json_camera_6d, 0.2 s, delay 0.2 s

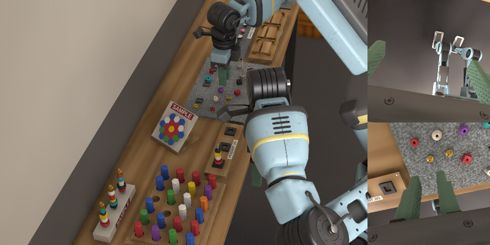R 120 -130 1810, 5 76 65, 33 -63 70, 22. L 171 84 1329, 5 75 66, 30 -64 71, 110. Base. Camera 2040, -5 -75 -66
{"right": {"position": [0.120, -0.130, 1.810], "rotation": [-0.942, -0.180, 0.284, 0.332, -0.628, 0.704], "gripper": 0.022}, "left": {"position": [0.171, 0.084, 1.329], "rotation": [-0.952, -0.163, 0.259, 0.302, -0.642, 0.705], "gripper": 0.110}, "base": [0.000, 0.000, 0.000]}

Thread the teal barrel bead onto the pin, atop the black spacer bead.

{"right": {"position": [0.132, -0.186, 1.888], "rotation": [-0.935, -0.197, 0.295, 0.352, -0.629, 0.694], "gripper": 0.022}, "left": {"position": [0.171, 0.084, 1.329], "rotation": [-0.952, -0.163, 0.259, 0.301, -0.641, 0.706], "gripper": 0.110}, "base": [0.000, 0.000, 0.000]}
